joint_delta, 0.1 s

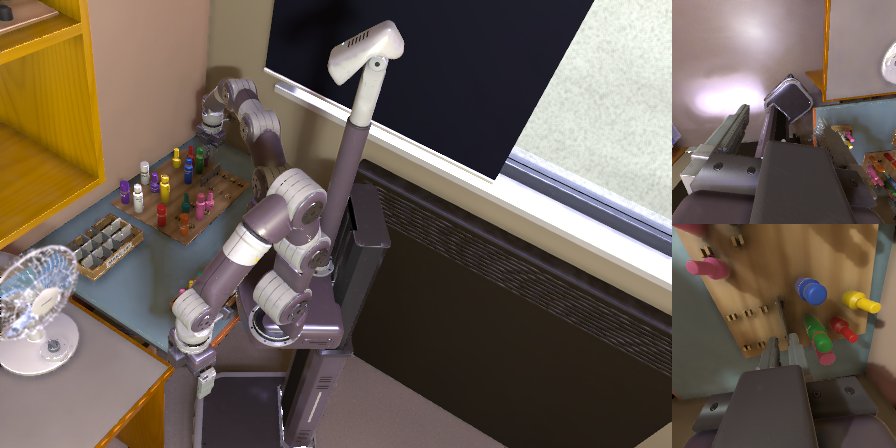R joints 70 58 20 60 0 43 -123, 233 -667 129, 0 0 -100, 80 -60 0, 17. L joints 37 -9 14 132 1 42 -2, 251 331 355, 1 0 -100, 59 -81 1, 94. Torso joints 839. Base. Camera 247 931 1426, -24 -69 -69, -97 12 21

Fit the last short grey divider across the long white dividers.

R510570491450494488468500 L500501500499499499500500 B500500500
